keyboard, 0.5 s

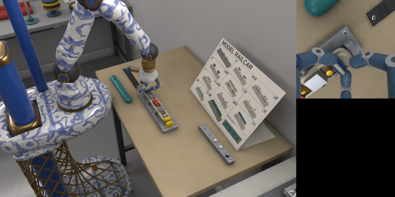R -35 890 1056, -7 97 22, 66 -12 75, 23, tips 0 -23 133, 13 8 131, -17 10 134. Base. Camera 950, -2 67 74, 100 3 0

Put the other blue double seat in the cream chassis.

> f4 s1 x15
